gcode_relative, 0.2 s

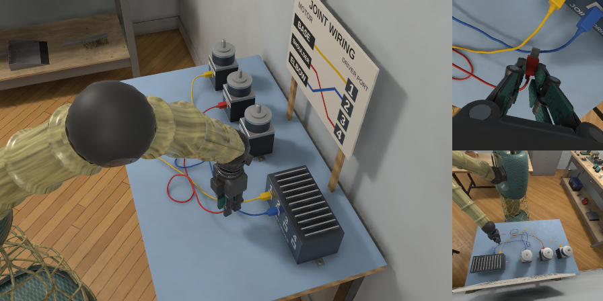R 608 -459 88, 1 1 -100, -15 -99 -1, 17. Camera 103 -985 1113, 46 49 -74, 74 -67 1

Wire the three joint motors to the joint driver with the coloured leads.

G91 G1 X-13.3 Y-51.5 Z-0.7 A0.2 B0.2 C-6.0 S0.0
